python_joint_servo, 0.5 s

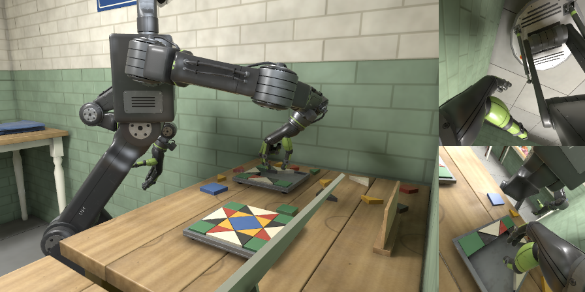R joints 78 26 -92 79 115 -95 -112, 408 -107 874, 0 0 -100, -96 27 0, 30, tips 15 24 124, 24 69 126, 7 70 125, -10 40 66, -21 40 59. L joints -60 3 -2 141 0 -108 26, -63 193 755, -86 -22 -46, -39 -32 87, 96, tips 15 12 123, 21 -106 124, 4 -106 125, -13 -107 122, -28 -104 102. Torso joints 421. Base. Camera 132 -1025 1135, 10 97 -21, 99 -10 0
right.servo_j([1.364, 0.461, -1.607, 1.382, 2.013, -1.652, -1.954])
right.gripper.move(0.030)
right.move_thumb(0.015, 0.024, 0.124)
right.move_index(0.024, 0.069, 0.126)
right.move_middle(0.007, 0.070, 0.125)
right.move_ring(-0.010, 0.040, 0.066)
right.move_little(-0.021, 0.040, 0.059)
left.servo_j([-1.053, 0.049, -0.039, 2.464, 0.001, -1.883, 0.454])
left.gripper.move(0.096)
left.move_thumb(0.015, 0.012, 0.123)
left.move_index(0.021, -0.106, 0.124)
left.move_middle(0.004, -0.106, 0.125)
left.move_ring(-0.013, -0.107, 0.122)
left.move_little(-0.028, -0.104, 0.102)
torso.move(0.421)
base.move(0.000, 0.000, 0.000)

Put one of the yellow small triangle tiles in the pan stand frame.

right.servo_j([1.364, 0.462, -1.607, 1.383, 2.013, -1.651, -1.954])
right.move_little(-0.022, 0.039, 0.059)
base.move(-0.006, -0.010, 0.157)
